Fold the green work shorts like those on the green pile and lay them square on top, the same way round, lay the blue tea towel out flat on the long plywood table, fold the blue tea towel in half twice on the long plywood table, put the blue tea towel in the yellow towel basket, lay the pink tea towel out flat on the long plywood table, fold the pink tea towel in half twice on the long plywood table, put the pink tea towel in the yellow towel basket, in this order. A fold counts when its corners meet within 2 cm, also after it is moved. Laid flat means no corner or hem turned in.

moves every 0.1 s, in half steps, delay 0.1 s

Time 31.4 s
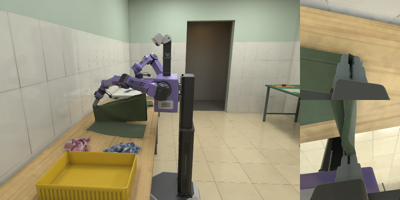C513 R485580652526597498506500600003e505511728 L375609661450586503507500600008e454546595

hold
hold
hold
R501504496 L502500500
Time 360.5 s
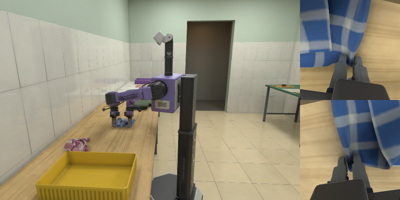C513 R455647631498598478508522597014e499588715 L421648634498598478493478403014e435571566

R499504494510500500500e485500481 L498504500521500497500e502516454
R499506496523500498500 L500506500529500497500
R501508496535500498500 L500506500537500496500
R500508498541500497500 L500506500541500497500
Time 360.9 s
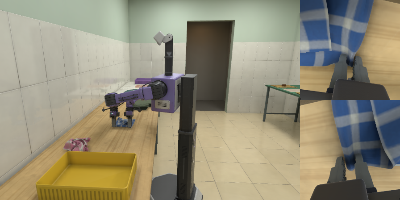C513 R455647630498598482508518598021e498588713 L421648634499599487492487401014e435573561

R500508500541500497500e452472437 L498506500543500497500
R500508502541500497500e458474438 L500506502539500499500
R500506502535500498500 L498504502529500499500
R500506502527500498500 L500502502
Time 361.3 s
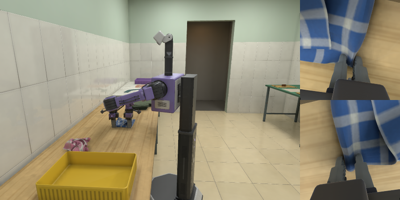C513 R455648630500600506508494599021e489582702 L421649634500599511492511401014e437576547

R500504502516500499500
L500502502
hold
hold
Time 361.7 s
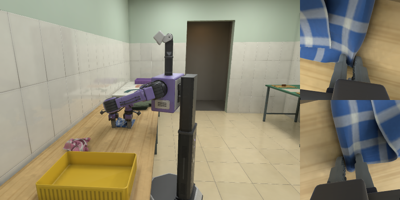C513 R455649630500599515508485599021e487581698 L421649634501599516492516402015e437576545

hold
R499504504504500501496
R499504506506500499491
R499504508510500500490
R501504508513500498500 L500504502502500498496
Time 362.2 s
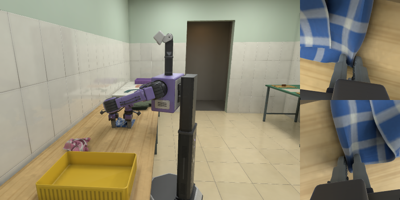C513 R455649630500599517508483598014e486580698 L421649634501599516492516402015e437576545

R501504508513500498500 L499504504506500499500
R501504508514500498495 L499502506510500500497
R501506508516500499500 L499502506512500500500
R501506508516500499500e490496474 L499502506513500498500e510514479
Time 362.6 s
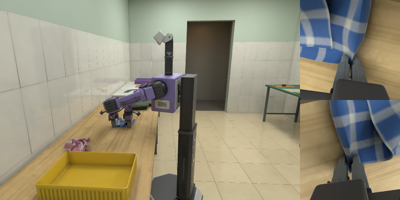C513 R455648631501597524508476597011e484578694 L421649635501598519492519402007e438577544

R499506508513500498500 L499504504510500500500
L499504504
hold
hold
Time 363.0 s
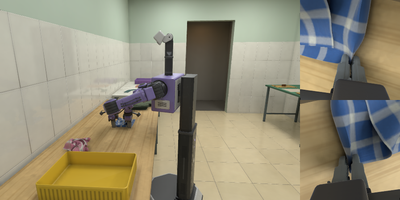C513 R455648631502595530507470595010e483577691 L421649635501597524492524403007e439579542

R499508508502500500500
hold
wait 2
R500506510502500500497 L501504506500500500497
R500506512502500498495
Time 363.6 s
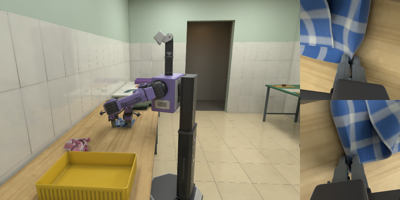C513 R455648631501595530508469595010e483577691 L421649635501597524492524403007e439579542

R500506512502500498495 L501502508
R500506510
hold
R501506506500500500500 L498502502500500500490
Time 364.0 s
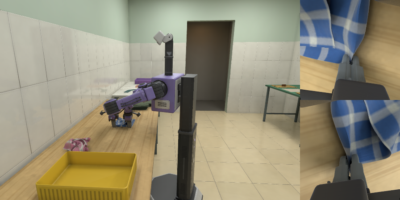C513 R455648633502595532507468595008e483577692 L421649636501597524492524403004e439579542

hold
hold
hold
hold
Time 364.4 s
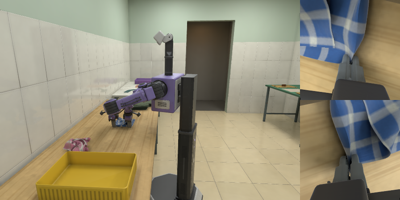C513 R455648633501595532507468595008e483576692 L421649636502597524492524403004e439579542

R499500504494500499500 L500496502496498499500
R501494504486500500500 L499488504490498500500
R501482506476500500500 L499476506482500501500
R501472508467500501500e527512568 L501466508475500502500
R501462508463500502500e534514575 L503458509471500501500
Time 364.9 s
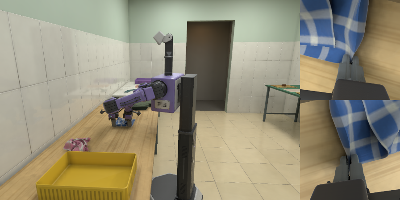C513 R455647633501597525507475597007e484577695 L421647636501598519493519402004e438577544

R500460510461502501500 L503456509471500501500
R499462508465502502500 L501460506473500502500
R499470506473502502500 L501468504480500501500
R499480504484500501500 L499480504486500502500
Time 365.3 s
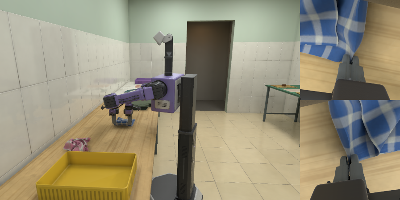C513 R455640635500600504508496600007e491579708 L421640638500600503493503400004e435571554

hold
R500496500 L500496500
R500500500498500500500
hold
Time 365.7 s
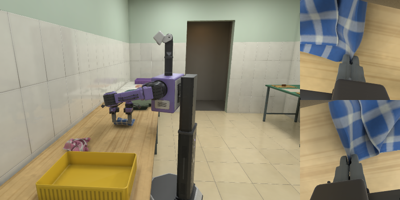C513 R455639635500600500508500600007e492579710 L421639638500600500493500400004e434569556

hold
hold
R502494502 L501494504
R501488506 L501488508
R503474517 L501474516
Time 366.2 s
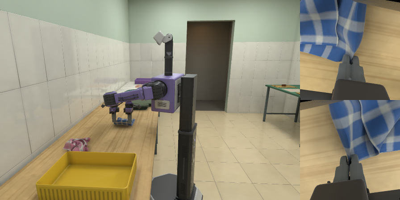C513 R455639635500600500508500600007e492578711 L422638638500600500493500400004e434569557

R503460527e510480524 L503462529e498488522
R505444541e516470537 L505446543
R507432554e522462546 L507434556500502500500
R507422568500502500500e529456554 L505424568
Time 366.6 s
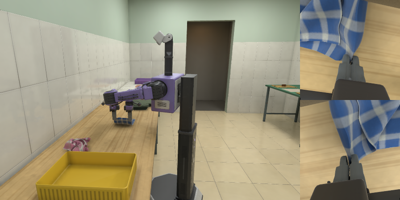C513 R455632640500600500508500600007e494574716 L422632643500600500493500400004e434566561

R507416578 L507416580
R507412590 L507412590
R508412597e556448566 L508410597
R509416599e560452563 L509414599502500500500
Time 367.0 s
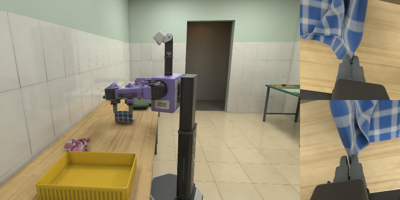C513 R456620652500600500509500600007e501566726 L423619655500600500492500400004e435559574

R510424597e560458555 L510422597
R508432593e559460549 L509432591
R506440584e556466542 L508440585
R506450574e551474535 L506450572
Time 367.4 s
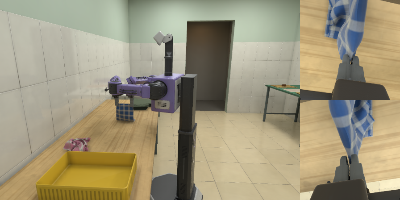C513 R458609665500600500509500600007e508561732 L424609668500600500492500400004e438555585

R506462560e542482527 L506460560
R504472545 L505472543500500500500
R503482529 L503484529
L501492516
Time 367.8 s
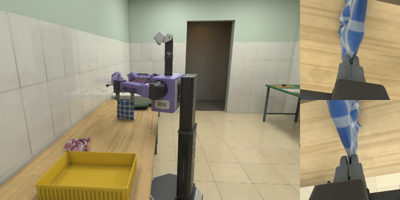C513 R459602676500600500508500600007e515558737 L425602678500600500492500400004e444552596

R499496508
L500498502
hold
R500500500
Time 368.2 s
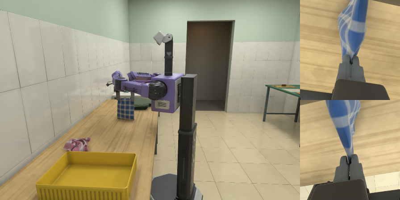C513 R459601678500600500508500600007e516557738 L425601680500600500492500400004e446551599

hold
hold
hold
hold
